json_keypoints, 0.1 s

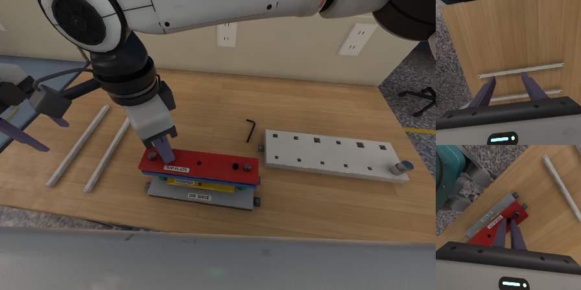R 325 123 134, -1 0 -100, 82 58 0, 12. L 400 461 88, 0 0 -100, 99 -10 0, 73. Camera 141 3 449, 56 2 -83, 4 -100 0
{"right": {"points": [325.9, 122.4, 254.1, 311.8, 113.6, 134.2, 338.1, 132.1, 134.0]}, "left": {"points": [400.4, 461.6, 208.0, 446.6, 456.6, 88.0, 354.2, 466.3, 87.9]}}

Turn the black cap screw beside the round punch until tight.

{"right": {"points": [325.7, 122.1, 254.3, 316.7, 116.8, 134.3, 333.0, 128.5, 134.2]}, "left": {"points": [400.3, 461.3, 208.1, 446.5, 456.3, 88.2, 354.1, 466.0, 88.1]}}
